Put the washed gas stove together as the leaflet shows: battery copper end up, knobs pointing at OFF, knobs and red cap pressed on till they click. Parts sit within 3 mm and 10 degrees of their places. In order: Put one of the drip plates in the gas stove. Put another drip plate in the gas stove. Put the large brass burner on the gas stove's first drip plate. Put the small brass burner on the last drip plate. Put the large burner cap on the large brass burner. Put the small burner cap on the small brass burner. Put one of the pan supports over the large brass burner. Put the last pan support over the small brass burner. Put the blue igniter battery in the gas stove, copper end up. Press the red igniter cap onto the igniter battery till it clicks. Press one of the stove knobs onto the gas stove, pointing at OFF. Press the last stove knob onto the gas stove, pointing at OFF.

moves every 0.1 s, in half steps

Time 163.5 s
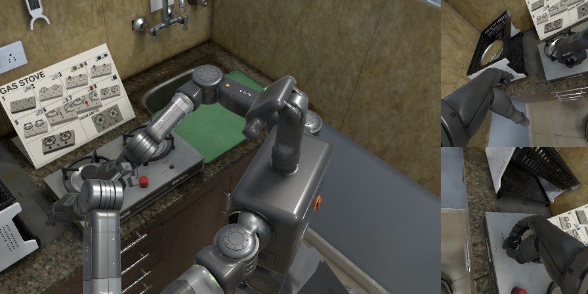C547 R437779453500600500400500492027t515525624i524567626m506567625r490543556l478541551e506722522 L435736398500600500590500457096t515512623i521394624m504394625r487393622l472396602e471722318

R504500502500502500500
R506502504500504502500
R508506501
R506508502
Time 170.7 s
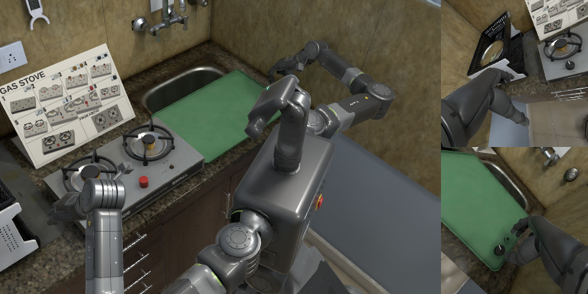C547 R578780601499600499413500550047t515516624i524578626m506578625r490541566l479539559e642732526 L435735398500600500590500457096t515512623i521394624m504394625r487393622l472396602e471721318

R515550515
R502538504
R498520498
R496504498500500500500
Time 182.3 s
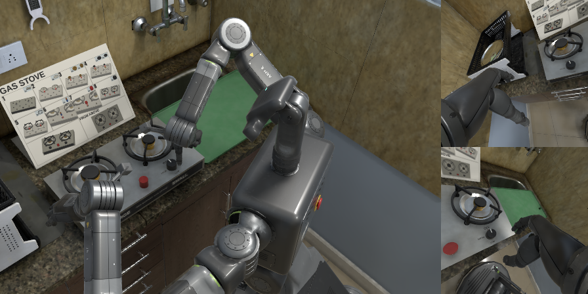C547 R490759482499600500513500599064t515507624i524586626m506586625r490540563l479539559e521676517 L435736398500600500590500457096t515512623i521394624m504394625r487393622l472396602e471722318

R545476460r500500502e507466465
R532484471r500500502e511464463
R519492484e508476475
hold
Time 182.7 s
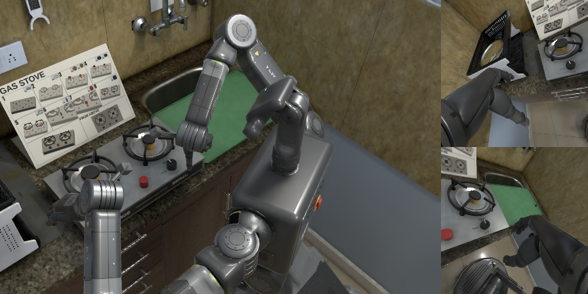C547 R497755476499600500514500599064t515507624i524586626m506586625r490540565l479539559e523670511 L435736398500600500590500457096t515512623i521394624m504394625r487393622l472396602e471722318

hold
hold
hold
hold
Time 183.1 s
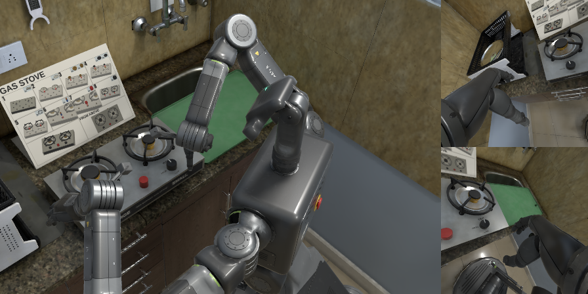C547 R498756476500600500514500599064t515507624i524586626m506586625r490540566l479539559e523670511 L435736398500600500590500457096t515512623i521394624m504394625r487393622l472396602e471722318

R500498500
hold
hold
hold
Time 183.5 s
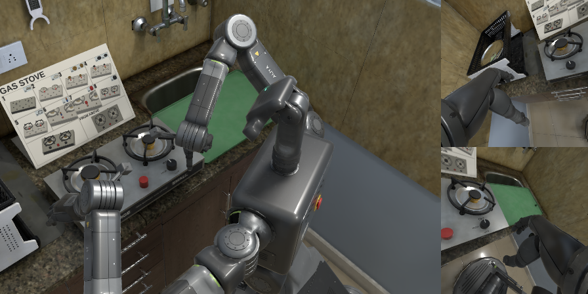C547 R497755475500600500514500599064t515507624i524586626m506586625r490540566l479539559e523670511 L435736398500600500590500457096t515512623i521394624m504394625r487393622l472396602e471722318

hold
hold
hold
hold
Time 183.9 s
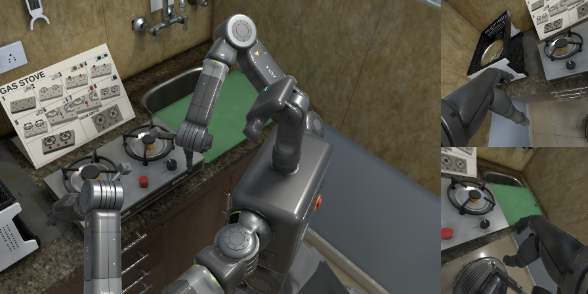C547 R497755475500600500514500599064t515507624i524586626m506586625r490540566l479539559e523670511 L435736398500600500590500457096t515512623i521394624m504394625r487393622l472396602e471722318

hold
hold
hold
hold
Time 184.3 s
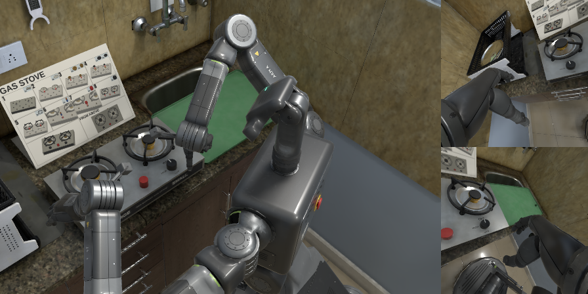C547 R497755475500600500514500599064t515507624i524586626m506586625r490540566l479539559e523670511 L435736398500600500590500457096t515512623i521394624m504394625r487393622l472396602e471722318

done
